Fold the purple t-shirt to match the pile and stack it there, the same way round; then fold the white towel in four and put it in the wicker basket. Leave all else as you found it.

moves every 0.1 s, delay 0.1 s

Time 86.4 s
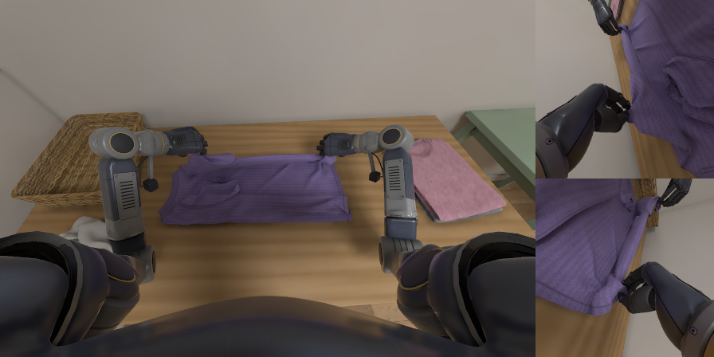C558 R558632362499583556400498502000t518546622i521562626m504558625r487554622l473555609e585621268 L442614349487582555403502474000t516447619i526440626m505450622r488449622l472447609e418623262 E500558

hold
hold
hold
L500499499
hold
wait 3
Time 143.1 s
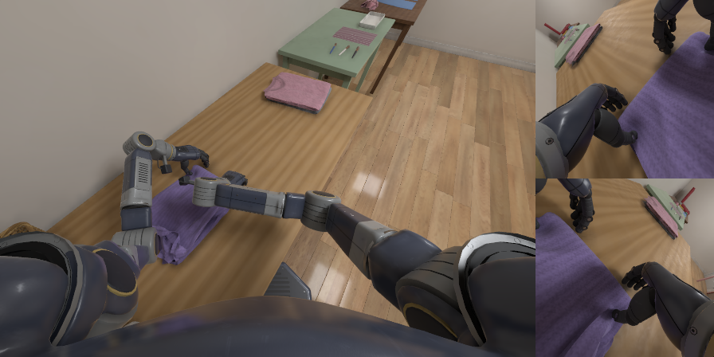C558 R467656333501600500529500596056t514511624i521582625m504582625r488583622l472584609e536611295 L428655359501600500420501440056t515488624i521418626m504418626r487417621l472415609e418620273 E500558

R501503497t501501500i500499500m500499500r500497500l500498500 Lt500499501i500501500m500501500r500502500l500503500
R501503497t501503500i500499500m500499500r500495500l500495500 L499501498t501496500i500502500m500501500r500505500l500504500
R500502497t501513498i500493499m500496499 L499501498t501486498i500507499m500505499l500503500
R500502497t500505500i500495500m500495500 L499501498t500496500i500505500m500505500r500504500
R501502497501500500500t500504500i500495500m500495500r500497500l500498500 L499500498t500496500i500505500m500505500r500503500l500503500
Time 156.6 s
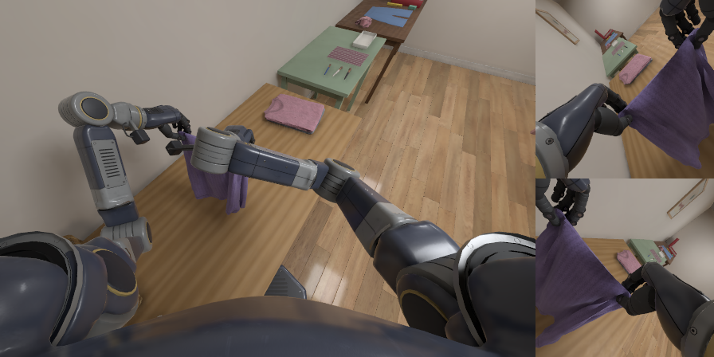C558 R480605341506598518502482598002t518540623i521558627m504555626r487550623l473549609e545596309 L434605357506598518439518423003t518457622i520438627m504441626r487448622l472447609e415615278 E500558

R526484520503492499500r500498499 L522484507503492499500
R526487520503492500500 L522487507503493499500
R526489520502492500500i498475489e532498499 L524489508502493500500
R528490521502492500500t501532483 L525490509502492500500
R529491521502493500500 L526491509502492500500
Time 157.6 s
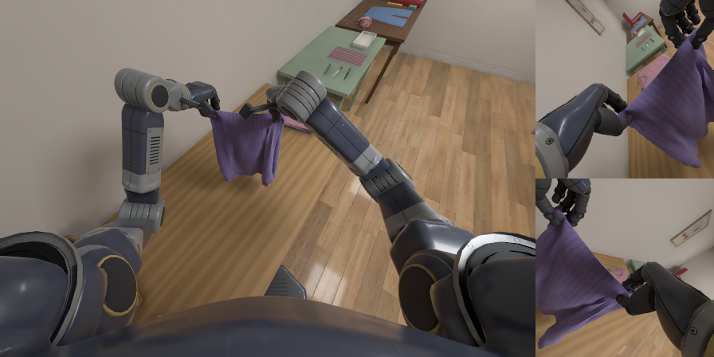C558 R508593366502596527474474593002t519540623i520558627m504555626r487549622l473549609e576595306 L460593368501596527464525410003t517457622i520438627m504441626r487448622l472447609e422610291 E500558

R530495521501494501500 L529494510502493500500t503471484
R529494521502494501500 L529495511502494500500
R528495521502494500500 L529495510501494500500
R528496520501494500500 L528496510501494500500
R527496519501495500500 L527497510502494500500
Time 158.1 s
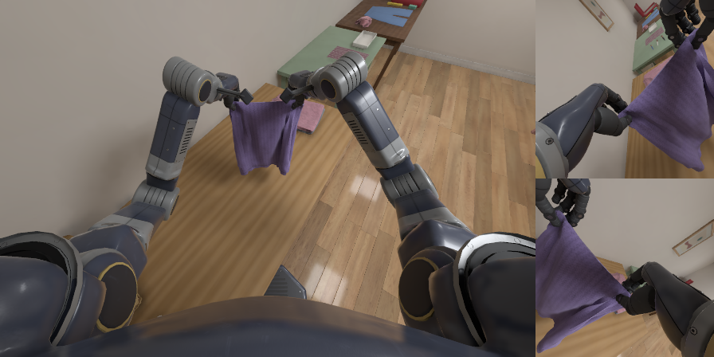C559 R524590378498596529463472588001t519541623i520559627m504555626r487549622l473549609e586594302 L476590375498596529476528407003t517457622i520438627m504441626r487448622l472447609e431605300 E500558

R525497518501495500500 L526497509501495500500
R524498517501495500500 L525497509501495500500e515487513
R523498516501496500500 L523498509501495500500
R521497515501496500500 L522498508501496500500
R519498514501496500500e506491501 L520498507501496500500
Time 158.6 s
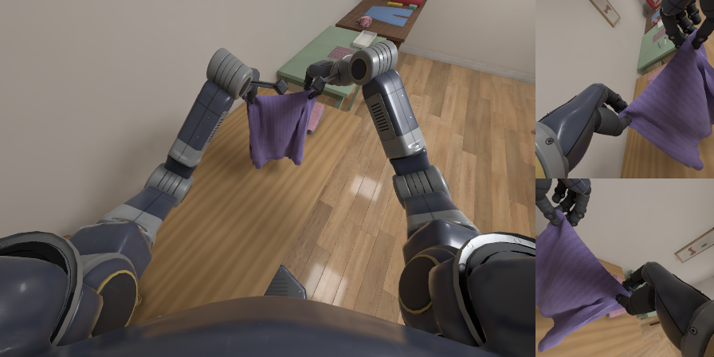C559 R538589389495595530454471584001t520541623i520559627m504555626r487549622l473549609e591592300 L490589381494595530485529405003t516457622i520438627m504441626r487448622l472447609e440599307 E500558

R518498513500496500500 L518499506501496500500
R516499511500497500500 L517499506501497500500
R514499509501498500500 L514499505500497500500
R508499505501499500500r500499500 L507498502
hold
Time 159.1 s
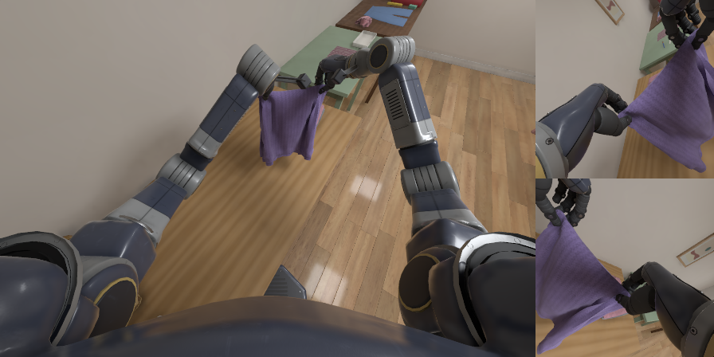C559 R547589397493595530449471581001t520541623i520559627m504555626r487548622l473549609e593588301 L500589385492595530491529405003t516457622i520438627m504441626r487447622l472447609e448594310 E500558

R498498499500500500500
R498498498 L498499498
hold
hold
R499500498 L499500498
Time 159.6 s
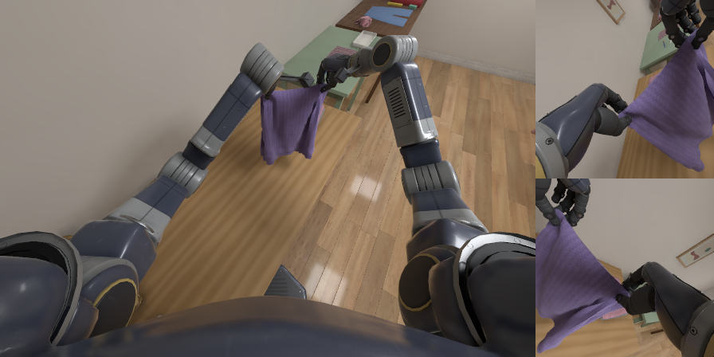C559 R548589397492595530448471580001t520541623i520559627m504555626r487548622l473549609e593588301 L501589386492595530491529405003t516457622i520438627m504441626r487447622l472447609e449594310 E500558

L498500498
hold
hold
hold
R499499498
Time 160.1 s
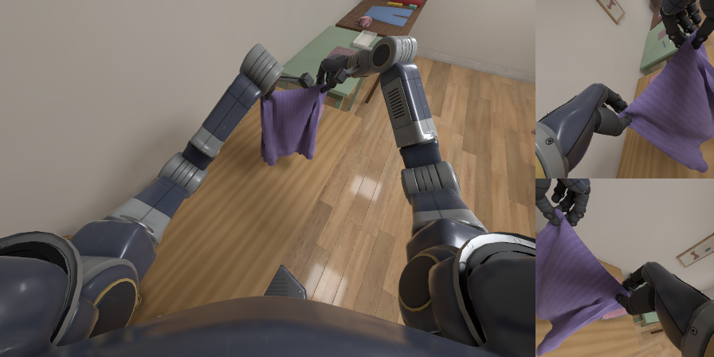C559 R548589397492595530449471581001t520541623i520559627m504555626r487548622l473549609e593588301 L500589385492595530491529405003t516457622i520438627m504441626r487447622l472447609e449594310 E500558

hold
hold
hold
hold
hold
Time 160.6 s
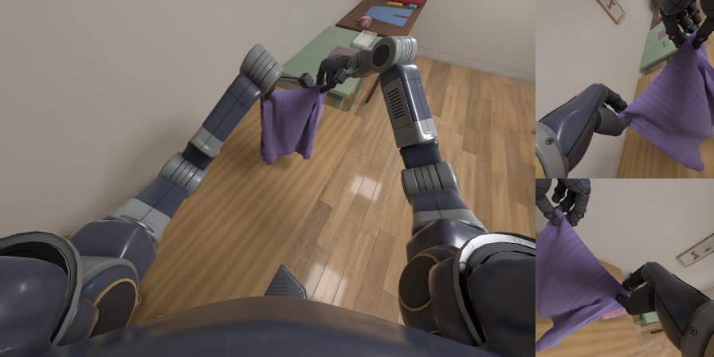C559 R548589397492595530449471581001t520541623i520559627m504555626r487548622l473549609e593588301 L500589385492595530491529405003t516457622i520438627m504441626r487447622l472447609e449594310 E500558

hold
hold
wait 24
B501498501
B503494503
B506489507
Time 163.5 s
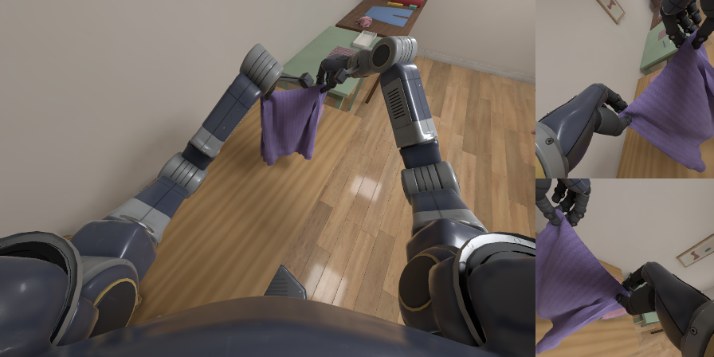C558 R548589397493595530449471580001t520541623i520559627m504555626r487548622l473549609e593588301 L501589385492595530491529405003t516457622i520438627m504441626r487447622l472447609e449594310 E500558

B508484511
L501500500 B511479514
Lr500502500 B513475517
B516471520
B518467523
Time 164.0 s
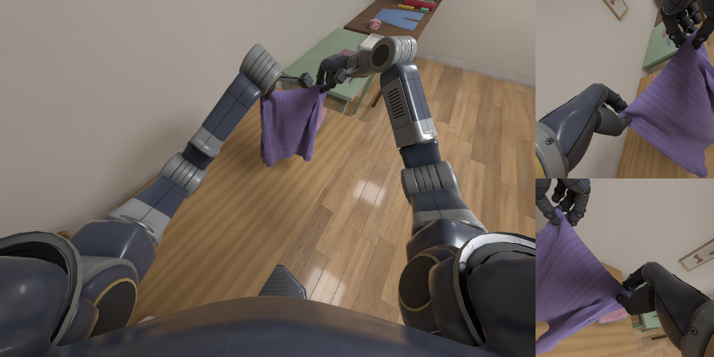C558 R548589397492595530449471581001t520541623i520559627m504555626r487548622l473549609e592588299 L500589386492595530491529405003t516457622i520439627m504441626r487447622l472447609e448594310 E500558

B520463526
B522459529
B524455531
B526452533
B528450535
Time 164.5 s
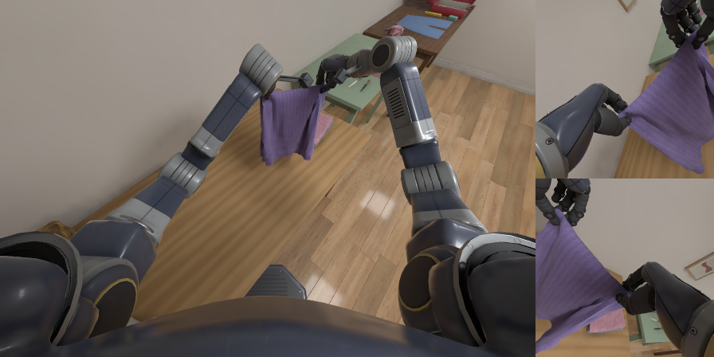C558 R548589397493595530449471581001t520541623i520559627m504555625r487548622l473549609e591588299 L500589386492595530491529405003t516457622i520439627m504441626r487448622l472447609e447594310 E500558

B530447537
B531444539
B532442540
B534440541
B535439543
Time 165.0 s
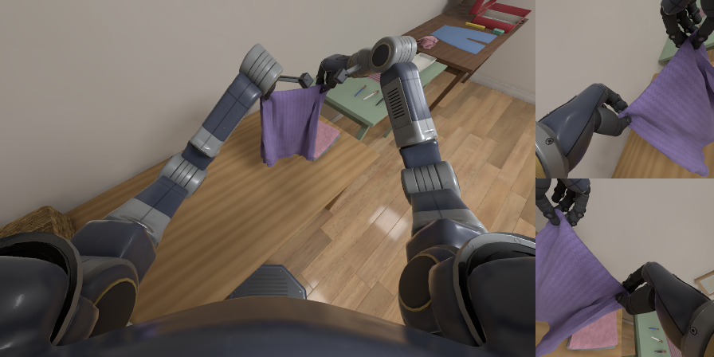C558 R548589397492595530449471581001t521541623i520559627m504554625r487548622l473549609e591588298 L500589386492595530491529405003t515457622i520439627m504441626r487448622l472447609e447594309 E500558

Rm500488495 Ll500501500 B535437544
Lm500513494 B535436544
B536436545
Rt499532483i499473488m502489494 B536437545
B536436545
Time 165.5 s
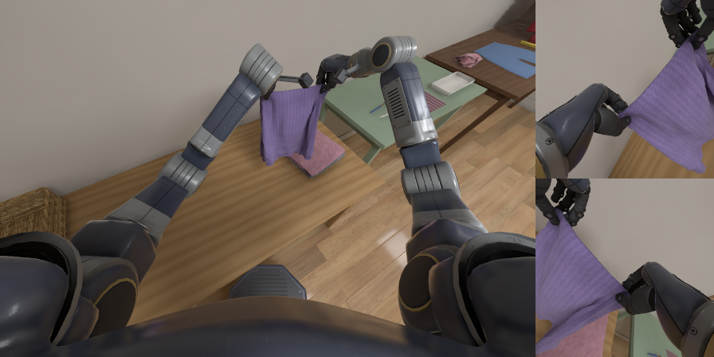C558 R548589397492595530449470580000t521541623i520559627m502553626r487548622l473549609e590588298 L500589386492595530491529405003t515458622i520439627m504441626r487448623l472448609e446594310 E500558

B536436544
Lt505470484 B535437544
B534439543
B534440542
B533442540
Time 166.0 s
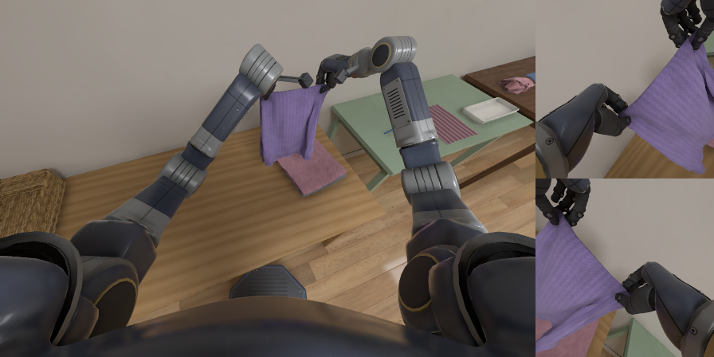C559 R548589397492595530449470581000t522541623i521559627m503553626r487548622l473549609e590588298 L500589385492595530491529405003t514458623i520439627m504441626r487448623l472448609e446594309 E500558

B531444539
B529447537
B528449535
B527452533
B525455531
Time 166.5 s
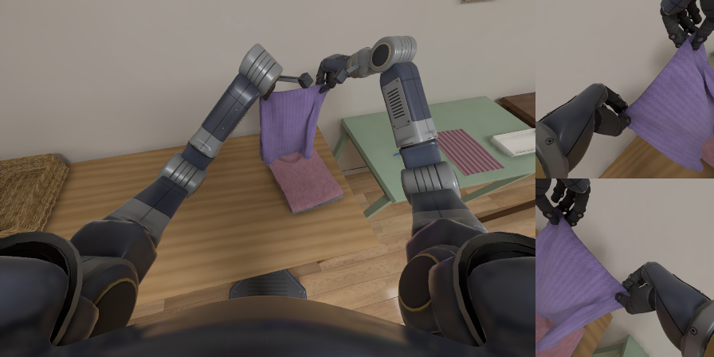C559 R548589397492595530449471581000t522542623i521559627m503553626r487548622l473549609e590588298 L500589385492595530491529405003t514458623i520439626m504441626r487448623l472448609e446594309 E500558

B522459529
Rt498531483 B520463526
B518467523
B516471520
L498499498 B513475518
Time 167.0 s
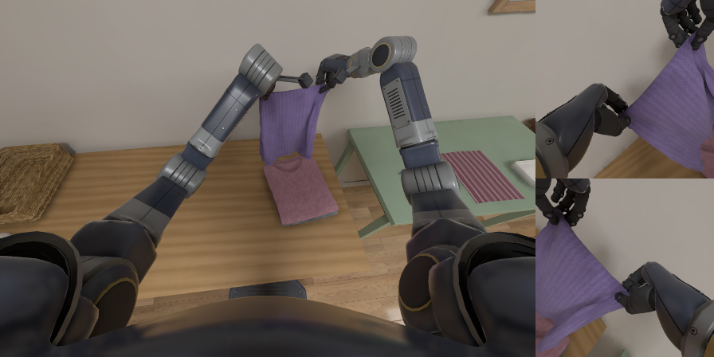C559 R547589397492595530449471581000t522542623i521559627m503553626r487548622l473549609e591588299 L500589385492595530491529405003t514458623i520440626m504441626r487448623l472448609e447594309 E500558

B511479515
B508484511
B506489507
B503493504
hold
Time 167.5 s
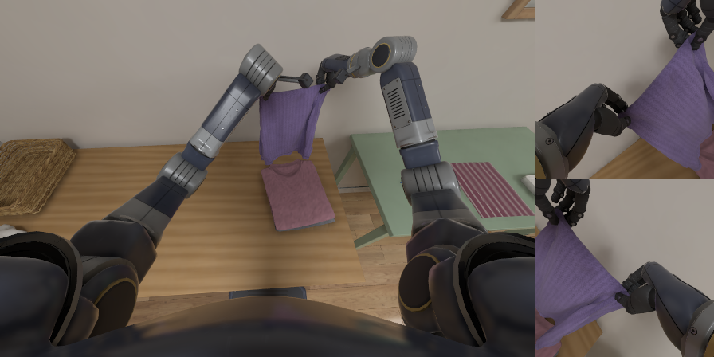C559 R547589397492595530449471581000t522542623i521559627m503553626r487548622l473549609e592588300 L500589385492595530491529405003t513458623i520440626m504441626r487448623l472448609e447594310 E500558

hold
hold
hold
hold
hold
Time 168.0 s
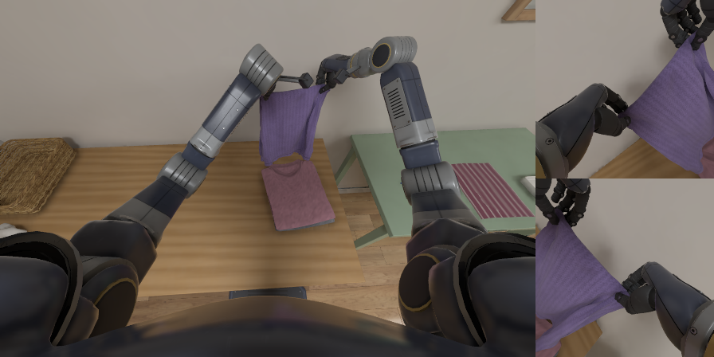C558 R548589397492595530449471580000t522542623i521559627m503553626r487548622l473549609e593589301 L500589385492595530491529405003t513458623i520440626m504441626r487448623l472448609e449594310 E500558

hold
hold
hold
hold
hold
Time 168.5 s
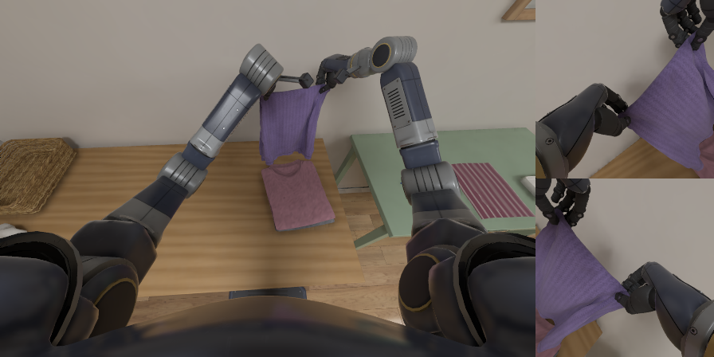C559 R548589397492595530449470581000t522542623i521559627m503553626r487548622l473549609e593589301 L500589385492595530491529405003t513458623i520440626m504441626r487448623l472448609e449594310 E500558

hold
hold
hold
hold
hold
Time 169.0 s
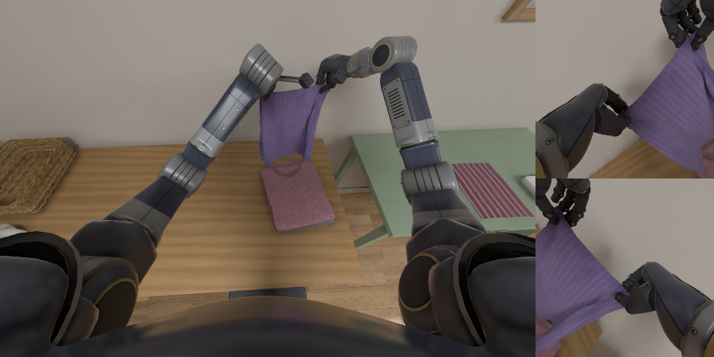C559 R548589397492595530449471581000t522542623i521559627m503553626r487548622l473549609e593589301 L500589385492595530491529405003t513458623i520440626m504441626r487448623l472448609e448594310 E500558

hold
hold
hold
hold
hold
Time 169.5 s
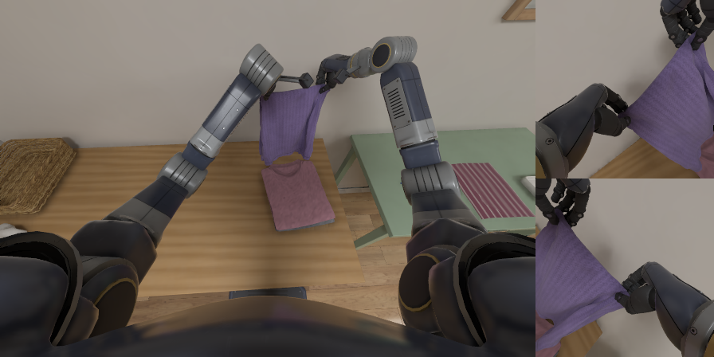C559 R548589397492595530449471581000t522542623i521559627m503553626r487548622l473549609e593589301 L500589385492595530491529405003t513458623i520440626m504441626r487448623l472448609e448594310 E500558

hold
hold
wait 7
R498499503 L498499503501500500500
R497498508501501500500 L497500508
R497499511502501500500 L496500512502500500500
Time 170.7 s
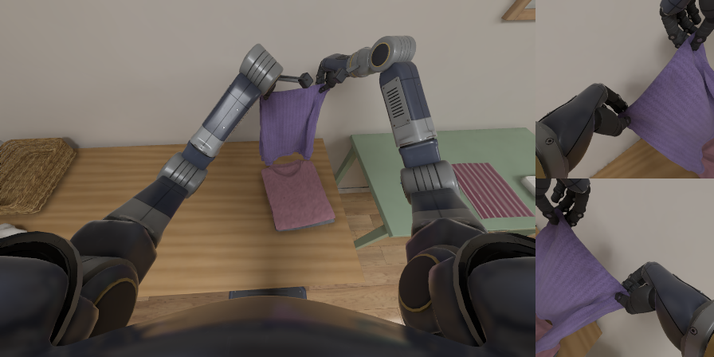C559 R548589398492595530449470581000t522542623i521559627m503553626r487548622l473549609e592588301 L500589387492595530491530405003t513458623i520440626m504441626r487448623l472448609e448594310 E500558

R496500513502500500500 L496500514
R496500515502500500500 L496500515502500500500
R496500516503500500500 L496501516503500500500
R496501517503500500500 L495502517503500500500
R496502517503501501500 L495502518503500500500
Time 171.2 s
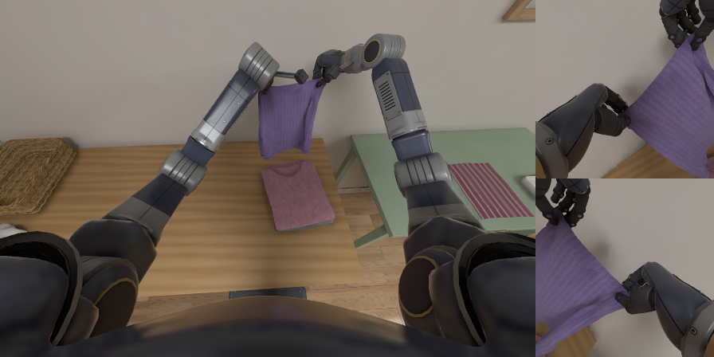C559 R546590407492594534449467580000t522542623i521559627m503553626r487548622l473549609e589586305 L499590396492594534491533406003t513458623i520440626m504441626r487448623l472448609e448592311 E500558

R496503517503501501500 L495503518503500501500
R495504517503500500500 L495504517503500501500
R496504516503500500500 L496504516503500500500
R496505515 L496505515503500500500
R496506513502500500500 L496505513
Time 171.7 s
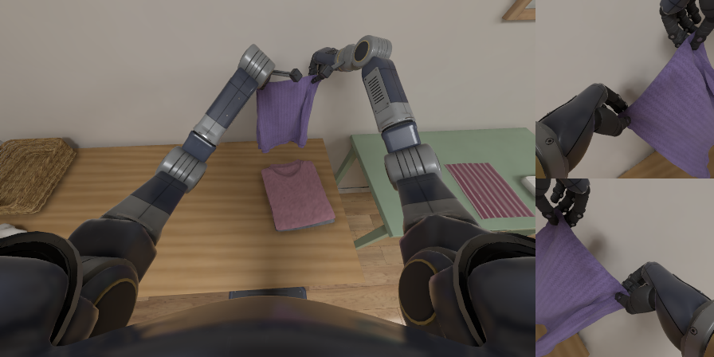C559 R544592417491592538450463578000t522542623i521559627m503553626r487548622l473549609e583584308 L497592406491592538490537408003t514458623i520440626m504441626r487448623l472448609e449591312 E500558

R497506511503500501500 L497506511502500500500
R497508509 L497509509503500500500
R498511508502500500500 L497512508
R497513506502500500500 L497514507502500500500
R498515505502501500500 L498515505
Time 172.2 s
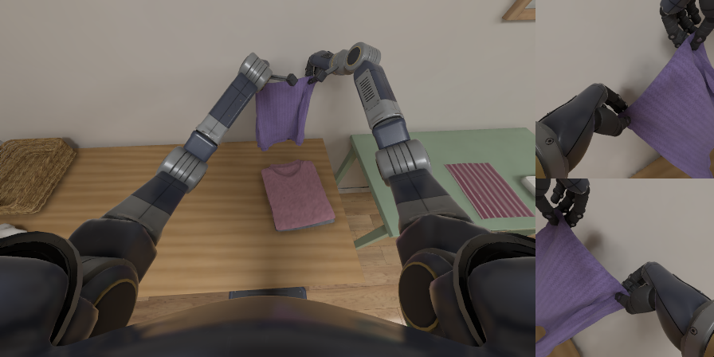C559 R543598424490591541450460577000t522542623i521559627m503553626r487548622l473549609e578583311 L495598413491591541490540409003t514458623i520440626m504441626r487448623l472448609e449591312 E500558

R498515504 L498515504501500501500
R498513503501500500500 L498513503
R499511501 L498511501501500500500
R499509500501500500500 L498509500
R499504499 L498505500
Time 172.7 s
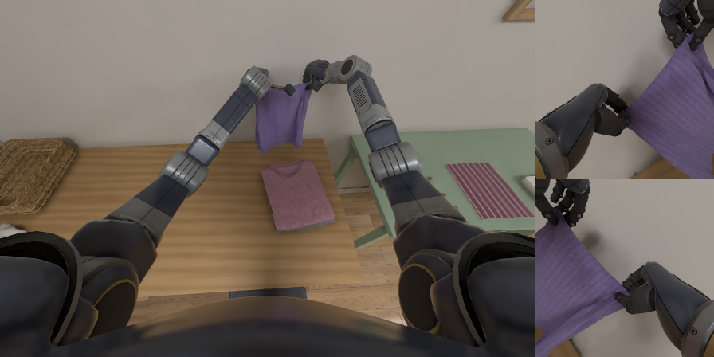C559 R542606427490590542450459576000t522542623i521559627m503553626r487548622l473549609e575585311 L495606416490590542489541409003t514458623i520440626m504441626r487448623l472448609e450593310 E500558

R499500498
L499499498501500500500
hold
hold
hold
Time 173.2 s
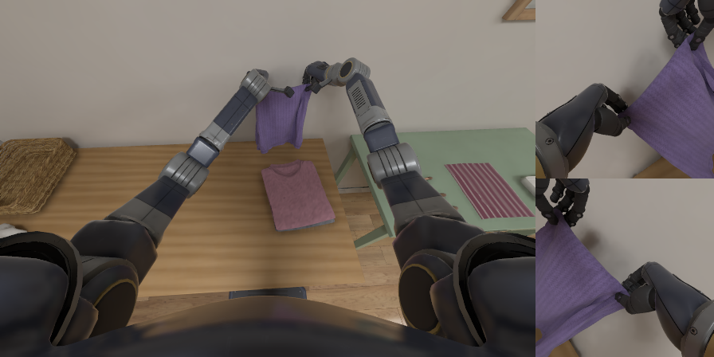C559 R542607427490590543451458576000t522542623i521559627m503553626r487548622l473549609e574586311 L495607416490590543489542410003t514458623i520440626m504441626r487448623l472448609e449594310 E500558

R499498498 L499498498
R498497498
L498498499
hold
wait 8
R500503496 L500503496500499500500e499499501
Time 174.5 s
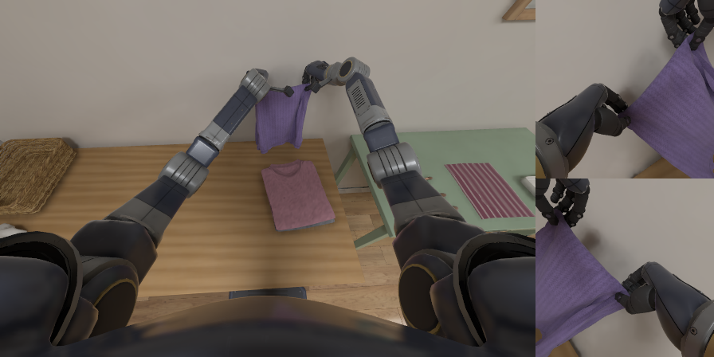C559 R542606427490590543451458576000t522542623i521559627m503553626r487548622l473549609e574585311 L494606416490590543489542410003t514458623i520440626m504441626r487448623l472448609e449594310 E500558

R501507494 L501507494e499501499
R502510493 L501509493
R502510492 L501510493
R502511491e505507495 L501511492
R502512490 L501512490
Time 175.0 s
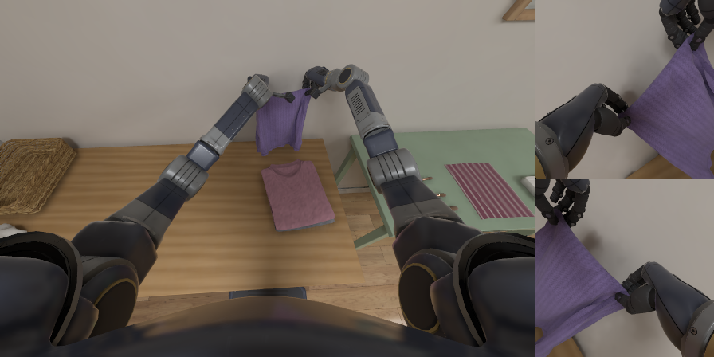C559 R542611425490590543450458576000t522542623i521559627m503553626r487548622l473549609e575589309 L495611414490590542490542410003t514458623i520440626m504441626r487448623l472448609e449596309 E500558

R502511489 L501512489
R502511487 L502511488
R502510485 L502510486
R503509484 L502509484
R504507482 L503508482
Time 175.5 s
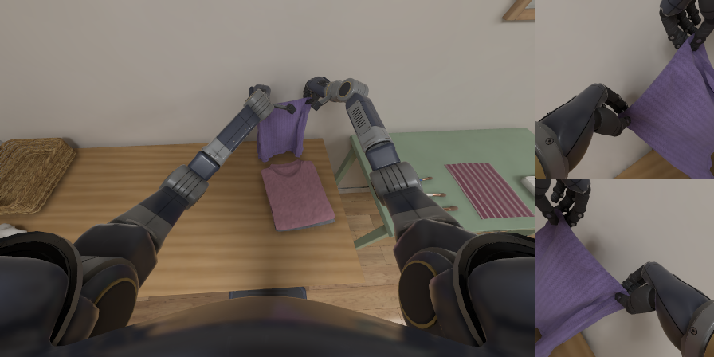C559 R544617420490590543451458576000t522542623i521559627m503553626r487548622l473549609e579596304 L497617408490590543490542410003t514458623i520440626m504441626r487448623l472448609e448602305 E500558

R504507480 L504507480
R504506477 L504507478
R504506476 L504506476
R505506475 L504506474
R505506474 L504506474e496510489
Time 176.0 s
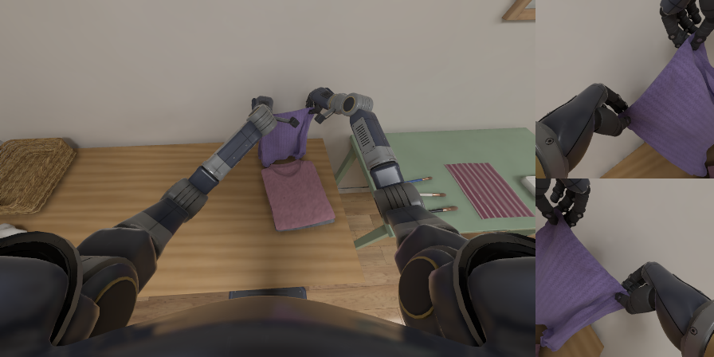C559 R546622409490590543451458576000t522542623i521559627m503553626r487548622l473549609e583605294 L499622398490590543490542410003t514458623i520440626m504441626r487448623l472448609e446609299 E500558

R504506473 L504507474
R504507474 L504507474
R505507474 L505507474
R506507474 L505506474
R505507474e502512478 L505507474501500500500
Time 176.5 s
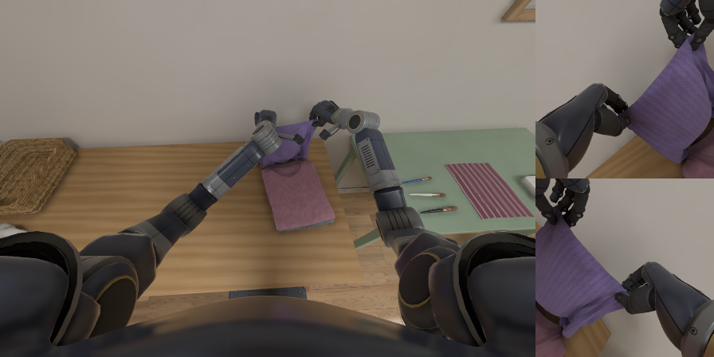C559 R549626395490590543451458576000t522542623i521559627m503553626r487548622l473549609e585614282 L502626384490590543490542410003t514458623i520440626m504441626r487448623l472448609e445616292 E500558

R505506473 L505507474
R505506474500500501500 L505506474
R504507475 L505506474
R504508475501499500500 L504507475501500500500
R505507476 L504508476
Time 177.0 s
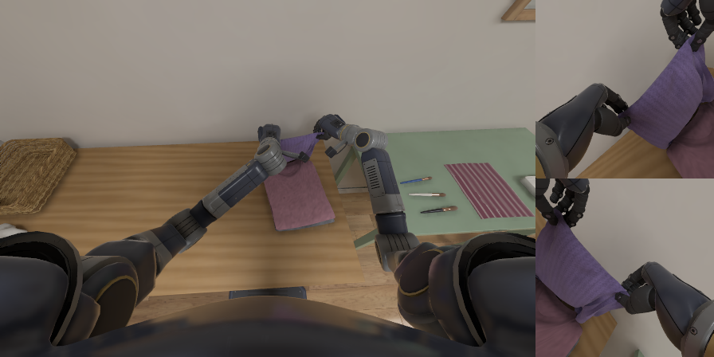C558 R552630382490589543451457576000t522542623i521559627m503553626r487548622l473549609e583622269 L505630371490589544490543410003t514458623i520440626m504441626r487448623l472448609e445622283 E500558

R504508477 L504509477e499506489
R504509478500500500500 L504509478501500501500
R504510479501500500500 L503510479
R503510480 L503510480
R503510482501500500500 L503510481501499500500
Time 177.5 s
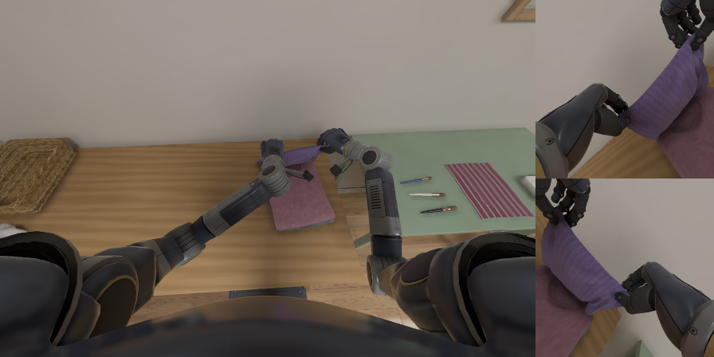C558 R555635370489589545451456575000t522542623i521559627m503553626r487548622l473549609e576628256 L508635359489589545489544411003t514458623i520440626m504441626r487448623l472448609e444626275 E500558

R503509483 L503510482
R503510483501500501500 L503511483501500500500
R503510484 L502510485
R502510486501500500500 L502509486502500501500
R502509487 L502509487
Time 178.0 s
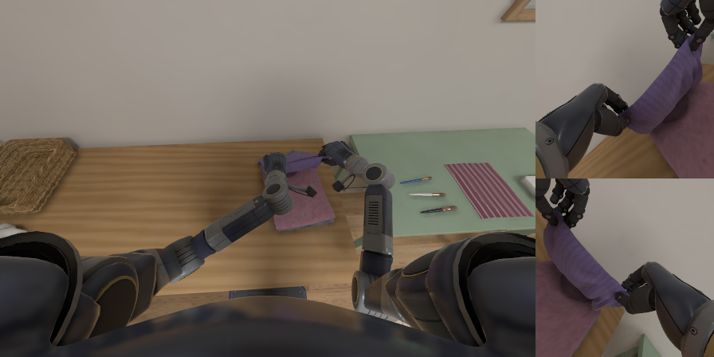C558 R557641361489588547451454574000t522542623i521559627m503553626r487548622l473549609e565631247 L510641350489588546489545412003t514458623i520440626m504441626r487448623l472448609e444629267 E500558

R502508488 L502509488501500500500
R502507489501500500500 L501508489
R502507490 L501507490501500500500
R501505492 L501505492
R500502495 L500503495
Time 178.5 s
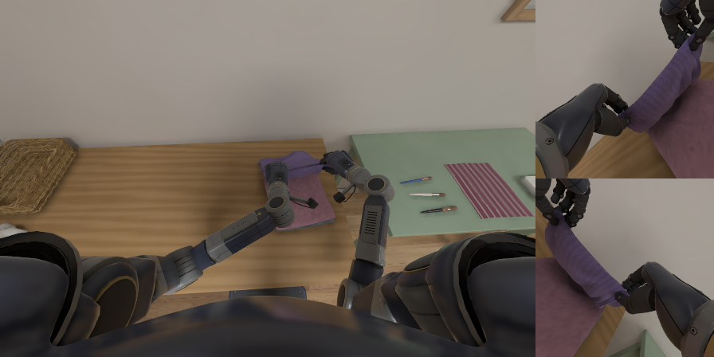C558 R558646356489587548451453573000t522542623i521559627m503553626r487548622l473549609e556632242 L511646345489587548489547413003t514458623i520440626m504441626r487448623l472448609e444630261 E500558

hold
R500500499
hold
hold
hold
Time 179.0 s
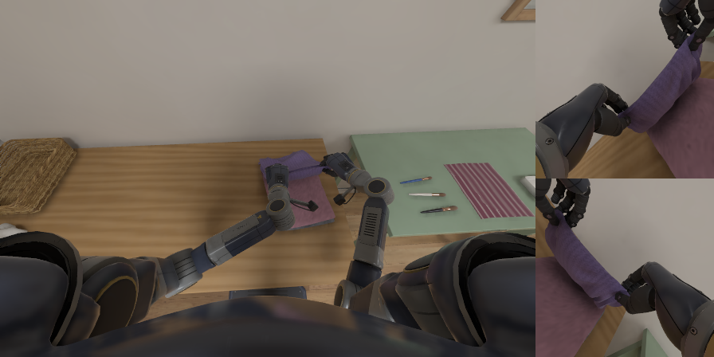C558 R559647355489587548451453573000t522542623i521559627m503553626r487548622l473549609e555632242 L511647344488587549489547413003t514458623i520440626m504441626r487448623l472448609e444630260 E500558

R500499499
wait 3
R500499499
hold
hold
R500502496501500500500 L500502495
R501505493502500500500 L500505493501500500500
R502507491 L501507491
R501507490501500500500 L501508489501499500500
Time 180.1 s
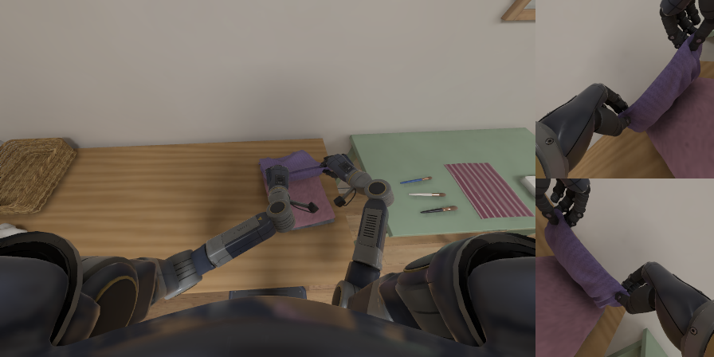C558 R559648353489586549451452573000t522542623i521559627m503553626r487548622l473549609e553632241 L511648342489586549489548413003t514458623i520440626m504441626r487448623l472448609e444631259 E500558

R501509489 L502509488
R502510488501500500500 L502511488501500500500
R502512486501500501500 L502512487502500500500
R503513485501500501500 L502513485
R503514485501500500500 L502514484501500501500
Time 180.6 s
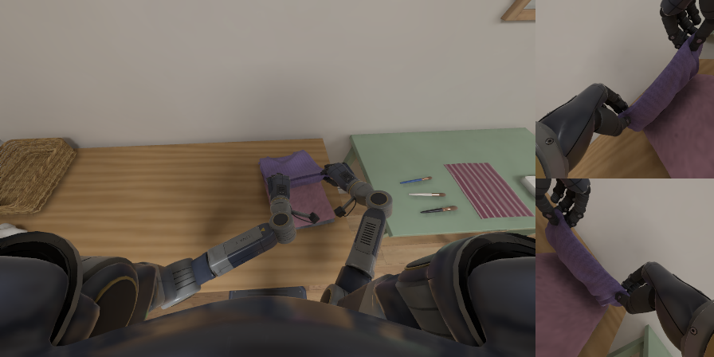C558 R560654348488585551452450572000t522542623i521559627m503553626r487548622l473549609e544631239 L513653337488585551489550414003t514458623i520440626m504441626r487448623l472448609e444632254 E500558

R503514485501500500500 L502515484502500501500
R503515485501500500500e483497501 L503515484
R503516484501500500500 L503516484501500500500
R503516484501500500500 L502516485501500500500
R503516485501500500500 L502516484501500500500
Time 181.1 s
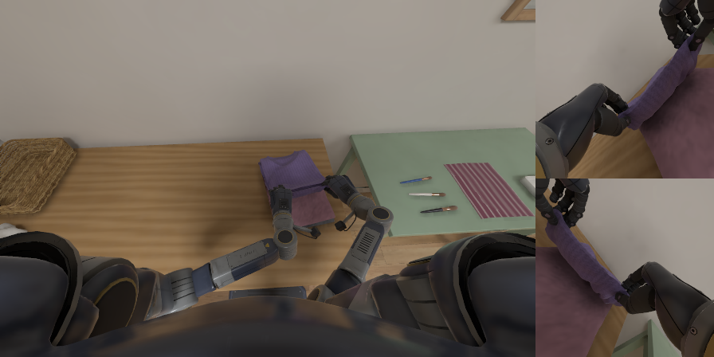C558 R562662340488584553452448571000t522542623i521559627m503553626r487548622l473549609e535629238 L515662329487584553489552415003t514458623i520440626m504441626r487448623l472448609e444632249 E500558

R503516485501500500500 L503516484501500500500
R503516485501500500500 L503516485501500500500
R503515486501500501500 L502516487501500501500
R503515487 L502515487501500501500
R502514488501500500500 L502513488501499500500
